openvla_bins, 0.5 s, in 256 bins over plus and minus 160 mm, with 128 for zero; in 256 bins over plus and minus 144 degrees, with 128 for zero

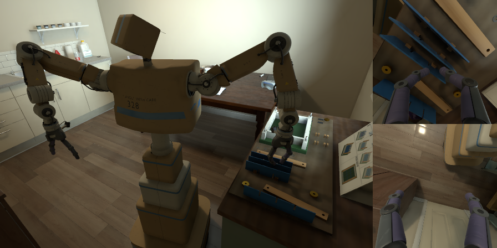R -585 147 958, 6 87 50, 95 10 -29, 126, tips 0 -74 146, 0 74 147. L 413 169 897, 7 86 51, 98 -15 13, 20, tips 0 18 146, 0 -18 146. Base. Camera 713, -6 -87 -49

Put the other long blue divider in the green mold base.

129 127 129 128 128 128 255 128 128 128 128 128 128 129 128 129 128 128 128 41 128 128 128 128 128 128 142 127 128
